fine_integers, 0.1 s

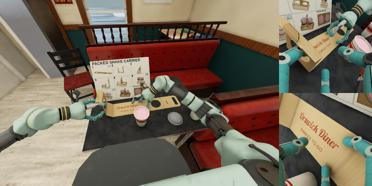R 522 -75 31, 0 64 -77, 0 -77 -64, 76, tips 0 -46 146, 40 23 147, -40 23 146. L 455 142 141, 43 -79 -44, -31 -59 75, 57, tips 0 36 146, 31 -19 146, -31 -19 147. Base. Camera 105 -13 566, 70 -12 -71, -17 -99 0
52207,-7474,3065,-24433,3,22,7560,0,-4562,14630,3985,2250,14656,-3986,2300,14631,45499,14250,14054,20927,-846,6761,5665,0,3645,14616,3113,-1857,14639,-3118,-1854,14660,0,0,0

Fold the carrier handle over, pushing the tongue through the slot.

52211,-7488,2899,-24442,28,32,7804,0,-4508,14635,4123,2631,14679,-4066,2444,14706,45040,14204,13601,20625,-2299,7547,5692,0,3655,14614,3056,-1835,14647,-3103,-1841,14669,10,11,2
